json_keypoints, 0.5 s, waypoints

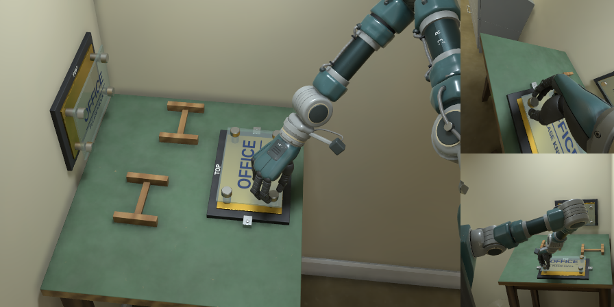R 321 -384 909, 0 -1 -100, 90 43 0, 26, tips 15 26 125, 24 67 125, 6 67 126, -10 40 66, -22 39 59. Base. Camera 597 399 1919, -15 -67 -73, -98 21 1
{"arm": {"points": [321.2, -382.9, 1028.5, 300.4, -393.7, 908.6, 341.9, -373.8, 908.4], "thumb": [14.9, 26.0, 124.6], "index": [23.6, 67.1, 125.0], "middle": [6.1, 66.9, 125.6], "ring": [-10.1, 39.9, 65.7], "little": [-21.7, 38.9, 59.4]}, "base": [0.0, 0.0, 0.000]}

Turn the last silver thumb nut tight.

{"arm": {"points": [319.2, -380.2, 1027.4, 306.4, -399.0, 907.3, 332.1, -360.5, 907.4], "thumb": [14.9, 25.8, 123.8], "index": [23.5, 66.3, 125.0], "middle": [6.1, 66.9, 125.7], "ring": [-10.1, 39.9, 65.1], "little": [-21.5, 38.8, 59.4]}, "base": [-0.1, 0.1, 0.000]}
